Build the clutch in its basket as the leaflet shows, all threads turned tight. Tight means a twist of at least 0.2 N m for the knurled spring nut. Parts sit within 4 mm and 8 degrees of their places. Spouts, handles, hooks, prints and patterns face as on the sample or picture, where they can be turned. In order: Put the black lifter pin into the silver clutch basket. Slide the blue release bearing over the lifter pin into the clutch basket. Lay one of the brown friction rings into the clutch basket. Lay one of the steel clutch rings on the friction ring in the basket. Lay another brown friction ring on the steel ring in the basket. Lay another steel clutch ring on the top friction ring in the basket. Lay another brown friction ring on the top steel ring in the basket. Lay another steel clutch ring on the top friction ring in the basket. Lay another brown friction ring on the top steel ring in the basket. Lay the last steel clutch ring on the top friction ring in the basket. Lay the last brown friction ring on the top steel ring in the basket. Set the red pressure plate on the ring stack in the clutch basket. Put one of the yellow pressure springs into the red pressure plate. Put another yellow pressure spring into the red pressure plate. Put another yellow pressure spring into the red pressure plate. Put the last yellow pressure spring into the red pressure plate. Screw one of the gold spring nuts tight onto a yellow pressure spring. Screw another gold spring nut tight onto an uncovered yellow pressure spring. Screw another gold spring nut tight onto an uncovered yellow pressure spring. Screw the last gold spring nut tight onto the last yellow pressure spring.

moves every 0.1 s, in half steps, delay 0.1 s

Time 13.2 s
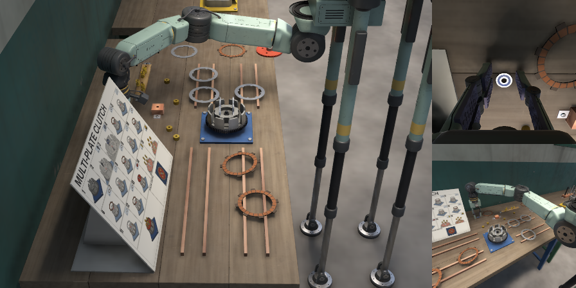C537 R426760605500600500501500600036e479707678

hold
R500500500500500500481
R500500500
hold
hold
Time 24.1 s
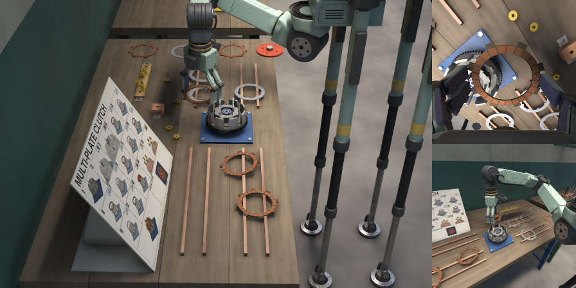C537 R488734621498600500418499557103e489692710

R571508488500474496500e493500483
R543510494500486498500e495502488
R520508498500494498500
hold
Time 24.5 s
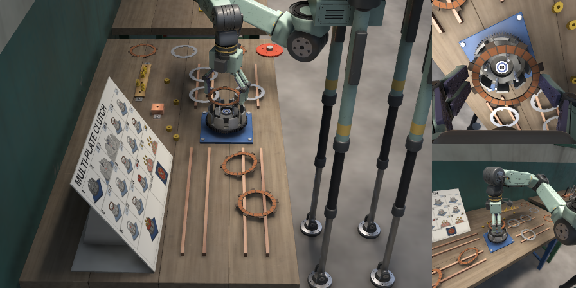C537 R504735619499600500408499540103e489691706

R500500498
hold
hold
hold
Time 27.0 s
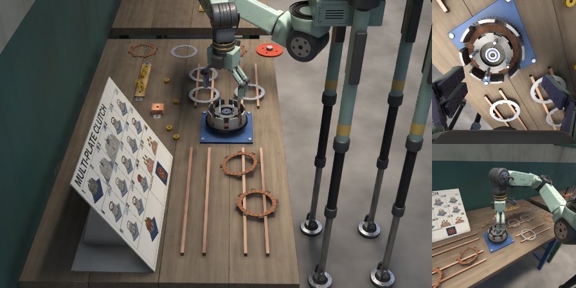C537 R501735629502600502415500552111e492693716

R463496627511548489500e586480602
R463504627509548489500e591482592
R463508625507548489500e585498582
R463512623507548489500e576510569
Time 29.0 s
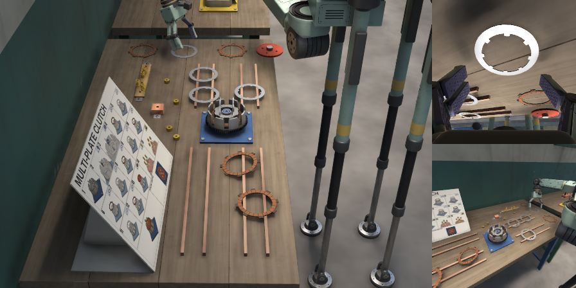C537 R467756742536590474549506587106e535699758

hold
hold
hold
R502508500
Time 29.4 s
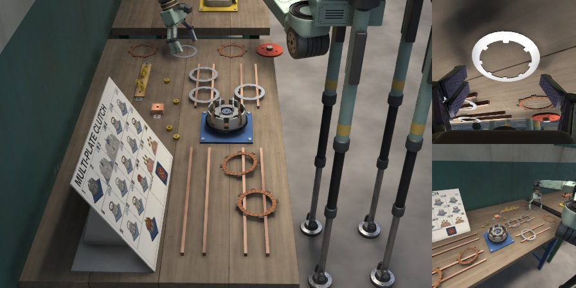C537 R467759742535590475549506587106e535699758

R502516500
R502522500
R500520500
R500514500
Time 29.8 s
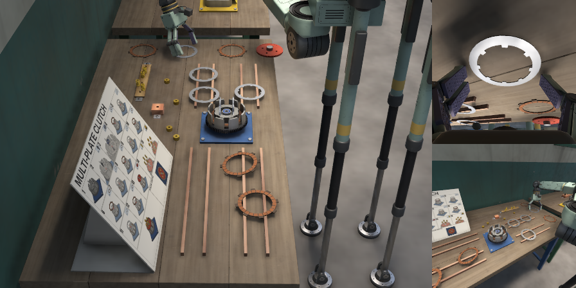C537 R467762742535590475549506587106e536700759

R500506500
hold
hold
R500506500498500500490
R500506500498500500490
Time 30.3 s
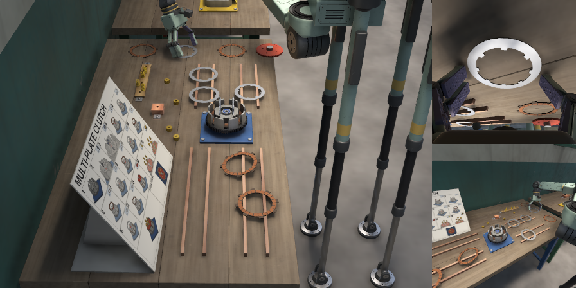C537 R467763742535590475549505587106e535701759

R500506500498500500490
R500506498498500500490
hold
hold
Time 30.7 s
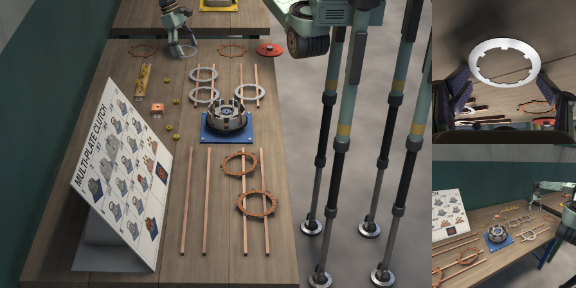C537 R467762742535590475549505587097e535701759

R502510498500500500500
R502510498500500500496
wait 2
R502498498
R503480494
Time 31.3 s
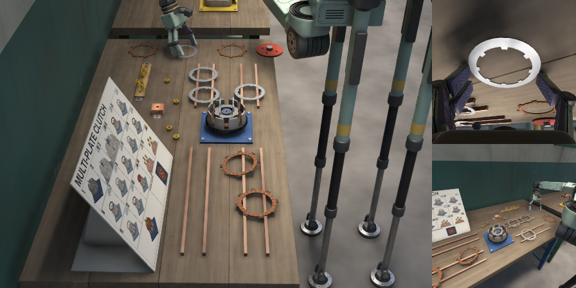C537 R467762742535590475549505587097e535700759

R508452479498494500500
R514428457500486500500
R522428426500476500500e505452486
R531440398500470500500e499452484
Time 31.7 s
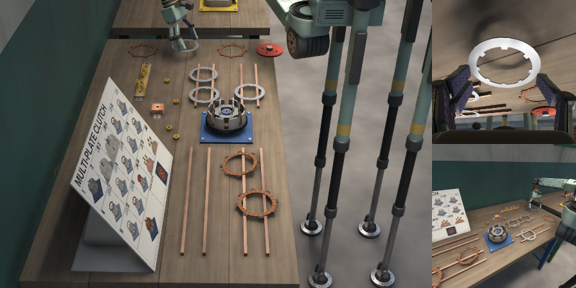C537 R469751736536590477543505590097e537696758

R536452385500466498500e493462483
R536460381498464498500e483472483
R537466377498462498500e476474478
R539470375498462500500e468474473
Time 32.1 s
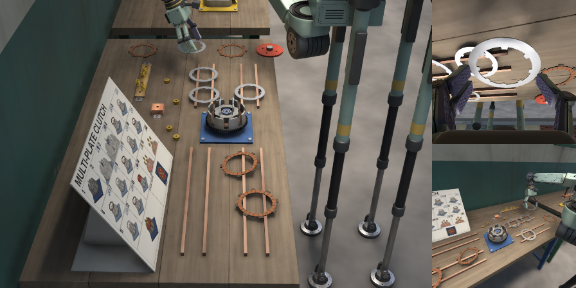C537 R477742712541590488519505598097e536687754

R539474373500462500500e459476468
R537478375498464500500e449478462
R537482375498462500500
R537482375498462500500e423510455
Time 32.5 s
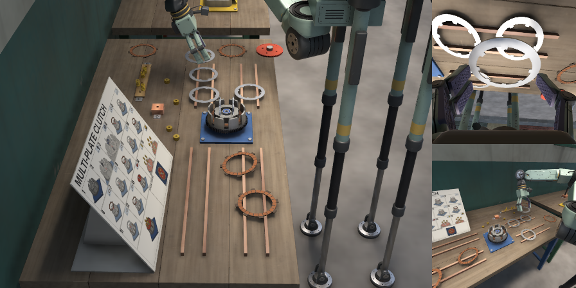C537 R485736686543590500491504600097e528682748

R537484375498462500500e414516445
R537488375498464500500e418500429
R537490375500464500500e423486413
R539490373498462500500e424484399
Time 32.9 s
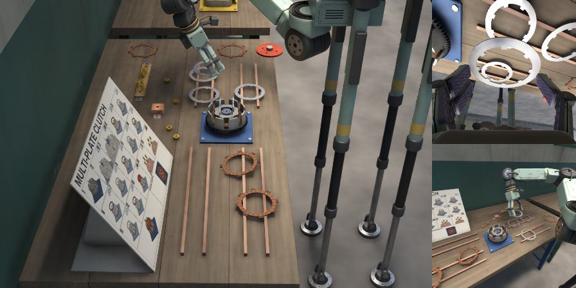C537 R493733660541590512464504593097e511682735

R537492371498462500500e415512388
R537496375498464500500e418524383
R534502384498466500500e436516384
R531504400500470500500e457502392
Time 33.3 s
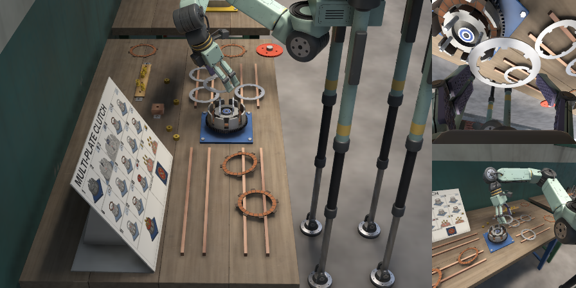C537 R501732634536590522440504580097e495683713

R520508431498480500500e474502424
R512510459498488500500
R503508484
R501504494
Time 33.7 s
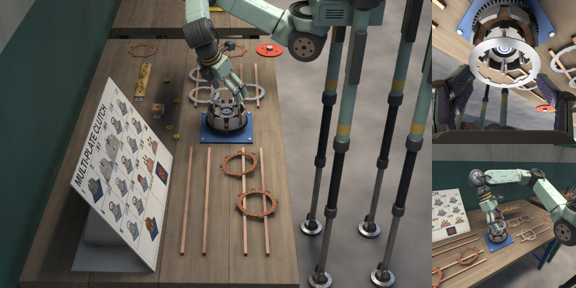C537 R505734621533590527430505571097e488683695

hold
hold
R500508500
R500516500
R500528500
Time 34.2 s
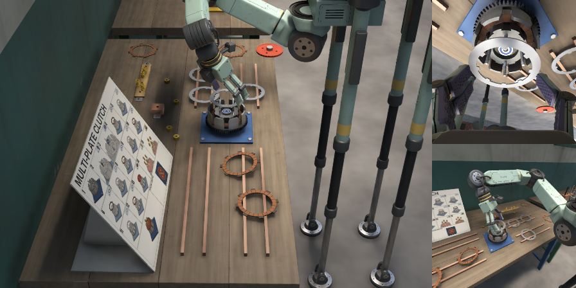C537 R505735621533591526430505571097e488684695

R500536500
R500536502
R498530500
R500518500
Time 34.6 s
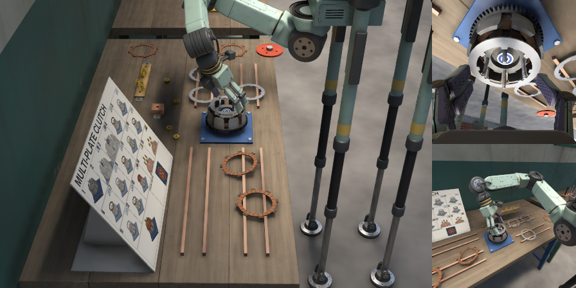C537 R505741621533590527430505571097e486687695

R500508500500500500510
R500502500500500500508
hold
hold
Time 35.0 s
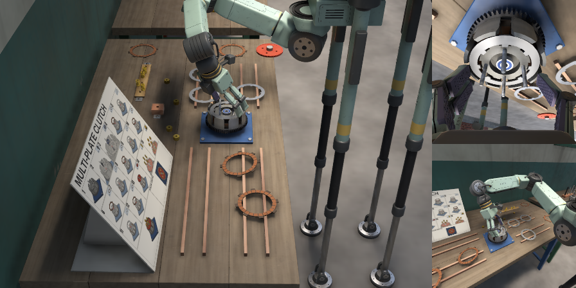C537 R505744621533590527430505571101e486689695

hold
hold
R500486502
R498472504e510480505
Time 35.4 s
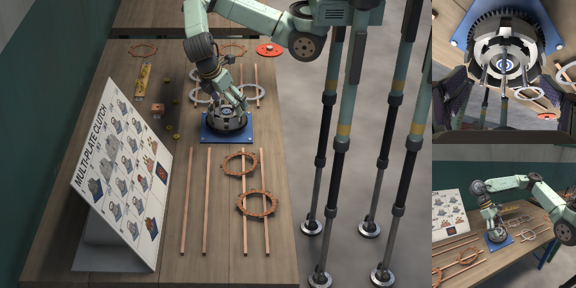C537 R505744621533590527430505571105e486689695

R491450515500506502500
R479438534498514504500
R459442563496526506500
R444456588495534508509e548484602
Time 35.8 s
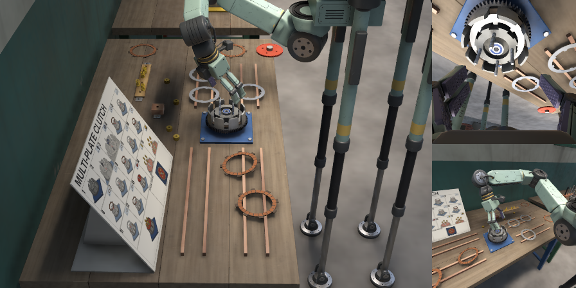C537 R502733626533592523435505576105e489684699

R437474601495540508500e555492609
R433486607497542510500e559498605
R433500607497542510500e558506593
R433506607499542510500e559510583
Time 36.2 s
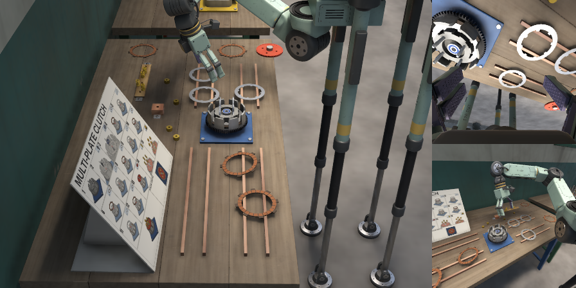C537 R487728649532594508463504593114e503682726

R433510607499542510500e558512573
R433512605501542512500e555512563
R433516603501542512500e550512552
R431520607501542512500e546514546
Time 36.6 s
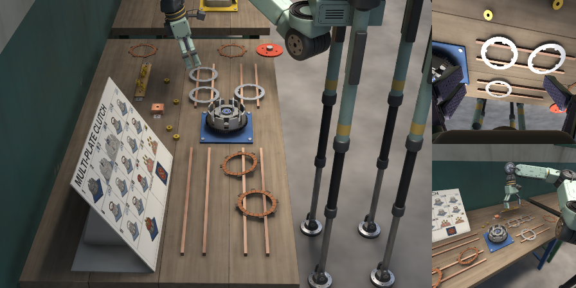C537 R474730669527596500489503599114e512685738

R431522609503542510500e541512538
R433524607503542510500e532512529
R433526605505542510500e528512524
R433528605505542510500e520512520
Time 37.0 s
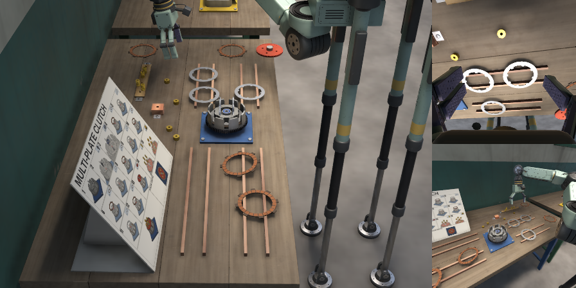C537 R460735691519598493519503598114e520687746

R431530605507542511500
R431530605507540511500
R431532605507540511500
R433534601507540511500
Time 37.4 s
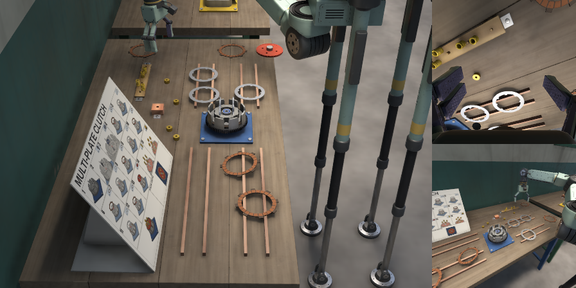C537 R446741713510599493548501588114e523691749

R433538603509542509500
R433538599509540509500
R438538591509536509500
R445540582509532507500
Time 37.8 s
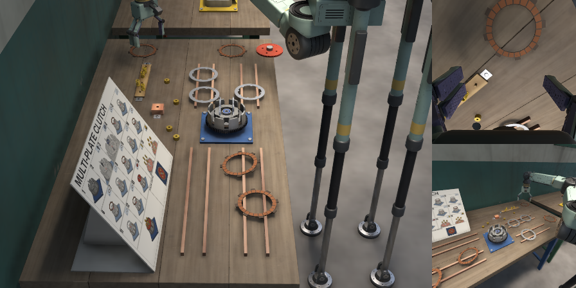C537 R432748734503600496571501570114e520695749

R461546555508522505500
R478546528506512503500
R489542509
R496532502
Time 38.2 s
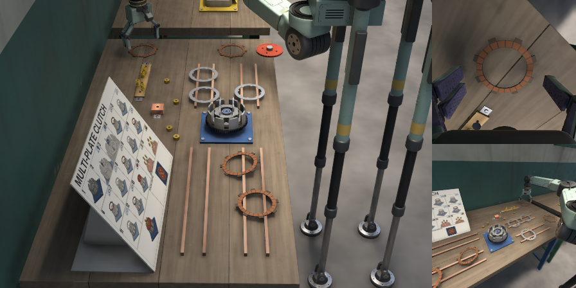C537 R425757745501600500581499559114e515700747

R498520498500500502500
hold
hold
hold
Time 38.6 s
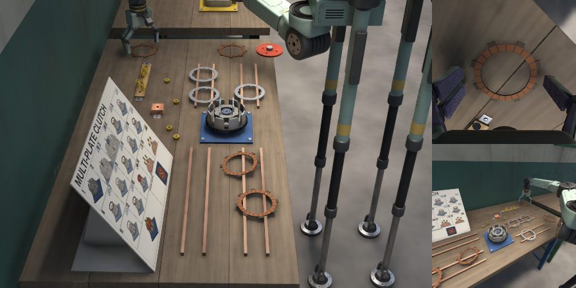C537 R425761745500600500581500559114e515702748

hold
R500506500
R500514500
R500522500
R500520500
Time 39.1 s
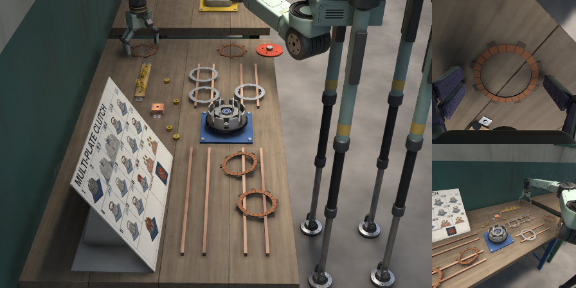C537 R425763745500600500581500559114e515703748

R502514500
hold
R500502500
hold
R500502500500500500485
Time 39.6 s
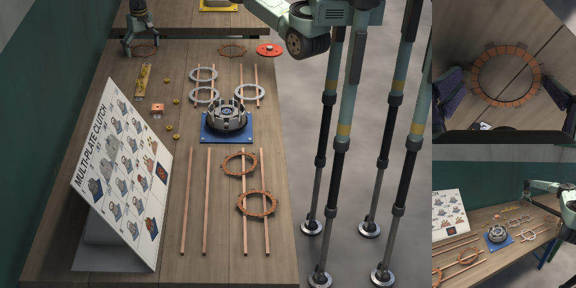C537 R425765745500600500581500559114e515704748

hold
hold
hold
hold
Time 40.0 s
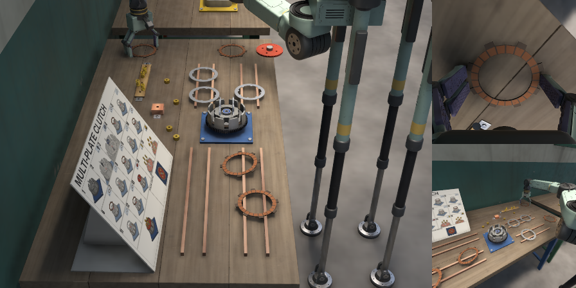C537 R425764745500600500581500559103e515704748

hold
hold
R498510500500500500494
hold
hold
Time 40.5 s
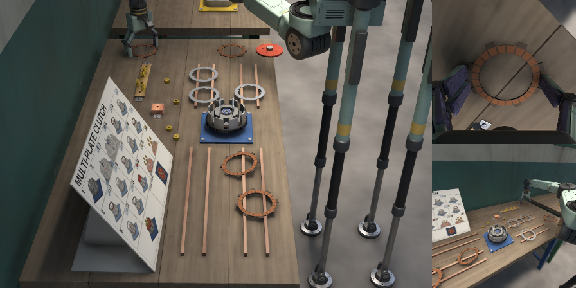C537 R425764745500600500581500559103e515704748

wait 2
R500498500
R500482496500498500500
R509456483500494500500
R523434464500490500500
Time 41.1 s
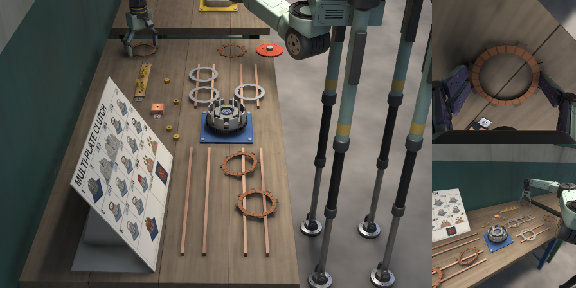C537 R425762745500600500580500560103e516703748

R540432435500482500500
R552444412500474498500
R561456401500470498500e536460507
R563462395498468498500e532464505
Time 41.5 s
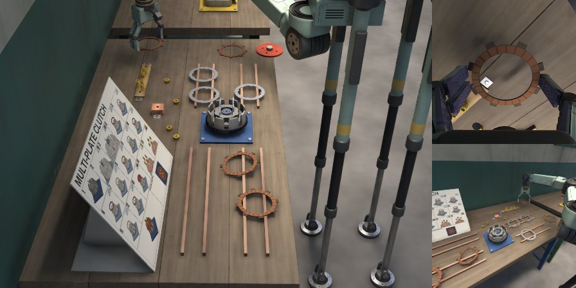C537 R434749730499600501571500571103e521695750

R565468393498468498500
R565472393498470498500
R565476391498468498500
R565478391498468498500
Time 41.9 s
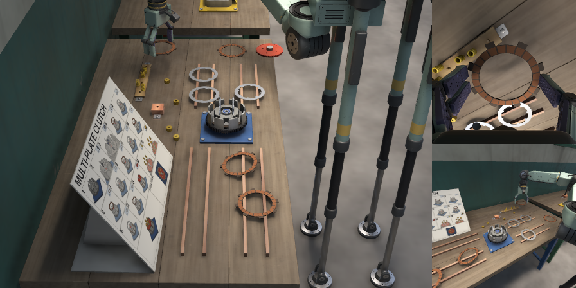C537 R448742708499600501553500585103e527688751

R566482389498468498500e486510497
R568482387498468500500e476516494
R566484389498466498500e473504486
R568486389498466498500
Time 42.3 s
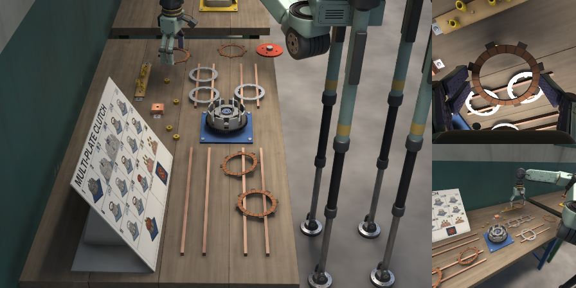C537 R462738686499600501532500595103e526688750

R568488387500468498500
R565488391500468500500
R566488387498466500500e445494457
R568490387498466498500e430514450
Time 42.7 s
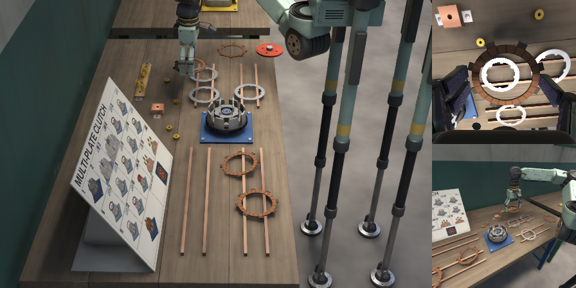C537 R476736663499600501509499600103e519685743

R566494387498468498500e427508438
R566496389498468498500
R565494391498468500500e435494416
R567498391498468500500e428512406
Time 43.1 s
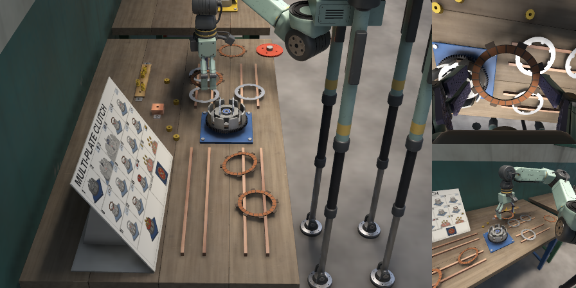C537 R490734640500600501485499599103e505684731

R559502401498472500500e438510406
R549506416500476498500
R533508445500484500500
R521510468498490500500
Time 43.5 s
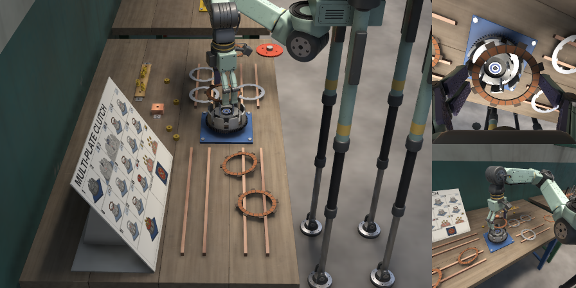C537 R502735621500600501466499594103e493685711

R509506487
hold
hold
hold
R498508500
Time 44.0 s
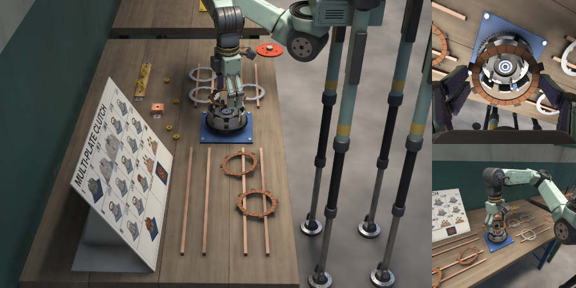C537 R504736618500600500464500593103e491685707

R498518500500498500500
R498530500
R500534500
R500534500
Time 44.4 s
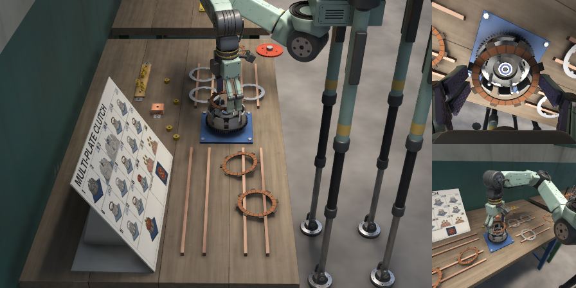C537 R504739618500600500463500593103e491686707

R500530500
R500520500
R500508500500500500510
R500500500500500500508
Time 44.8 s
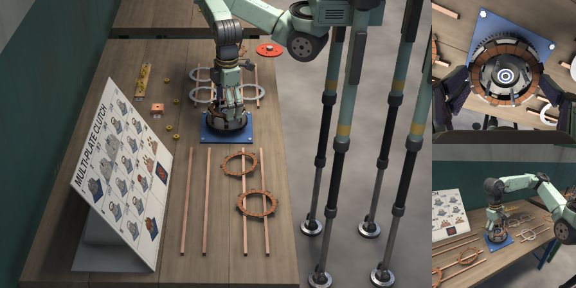C537 R504745618500600500463500593103e490689707

hold
R500500500
hold
hold
R500488500
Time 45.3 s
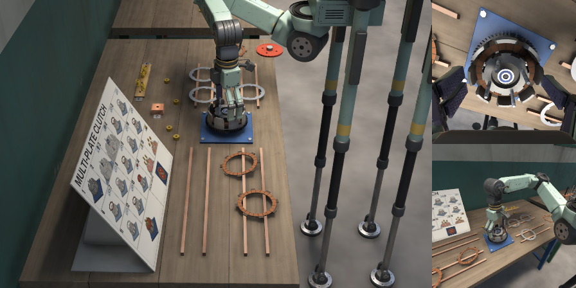C537 R504746618500600500463500593111e489689707

R500474504500504500500
R494456520500514500500
R488446543500528500500
R481454577500550500500
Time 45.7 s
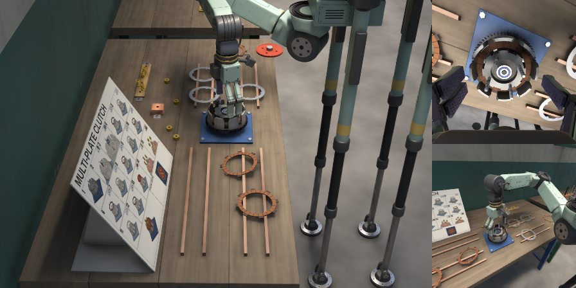C537 R503741620500600500467500594111e491687709

R475472604500570500497
R472494618500578500500e585492616
R472508618500578498500e591498606
R470518622502580498500
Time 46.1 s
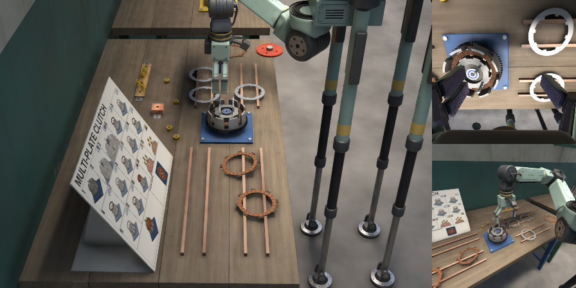C537 R498734639499600499510501599108e504684729

R470522622502580500500
R470528618502578500500
R472532618502578500500
R472536614500576500500
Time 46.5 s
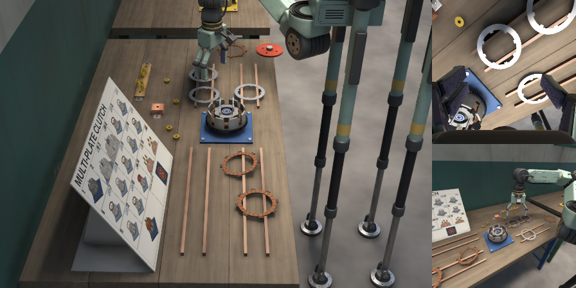C537 R492738664500600500564500577108e525686748

R470540614500576500500e591508542
R475540600502566500500
R478544588502558500500
R485548559502540500500
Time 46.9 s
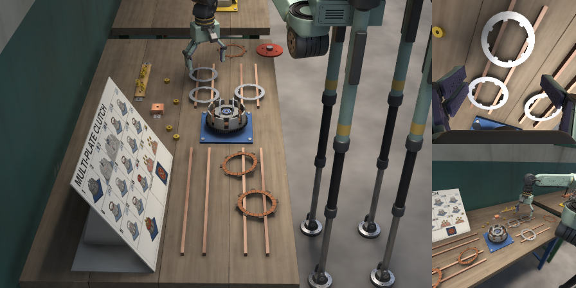C537 R486746687500600499594500534108e543689758

R491550531502522500500
R497544510
R500532502
R500516500
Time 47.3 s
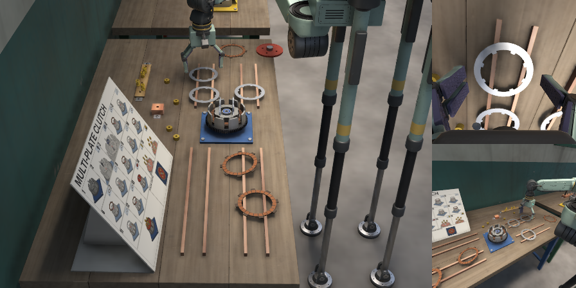C537 R484756696501600500599499514108e547692760

hold
hold
R500504500
R498510500
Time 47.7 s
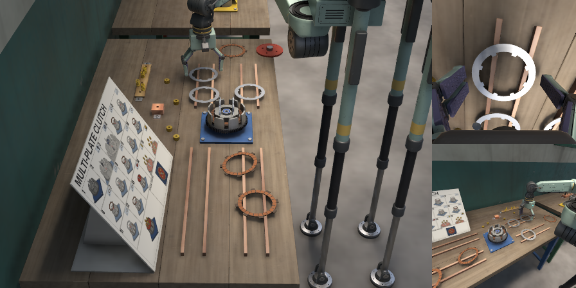C537 R484758696500600500599500515108e547693760

R500516500
R500516498
R500512498
R500506500
